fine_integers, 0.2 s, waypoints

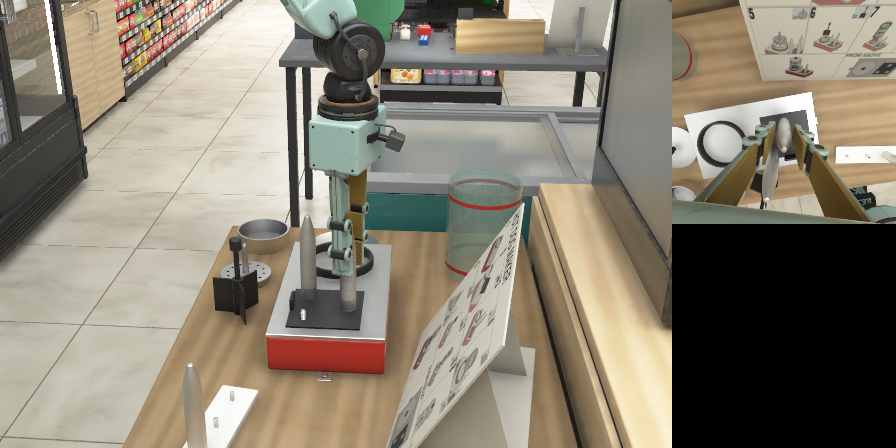R 365 -685 172, 0 0 -100, -95 32 0, 35. Camera -834 -767 774, 91 8 -41, 8 -100 -1
36530,-68529,17208,-18281,25509,0,3506

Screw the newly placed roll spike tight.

36516,-68509,17275,-23312,21013,-62,3608
